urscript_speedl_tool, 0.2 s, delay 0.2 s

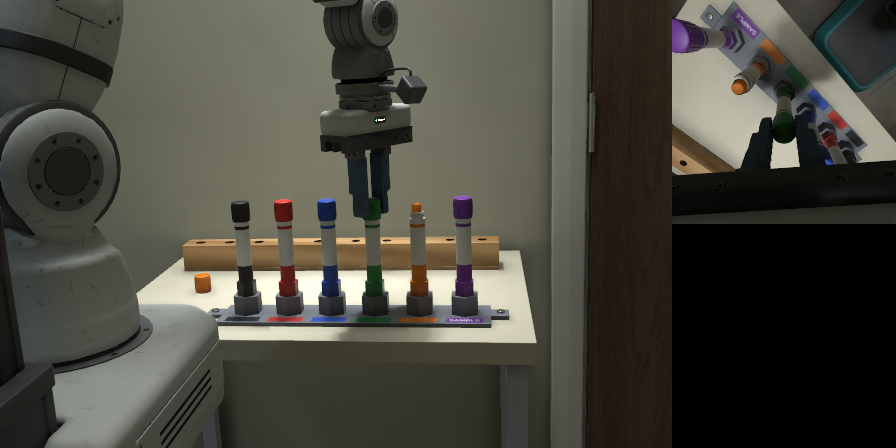R 32 208 991, 1 100 0, -76 0 -65, 22. Base. Camera 353, -1 23 97, 100 5 0

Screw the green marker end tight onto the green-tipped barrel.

speedl(in_tool([0.000, 0.002, 0.003, -0.02, 0.00, 2.17]), a=5)
rq_move(226)
set_base([0.000, 0.000, 0.00])
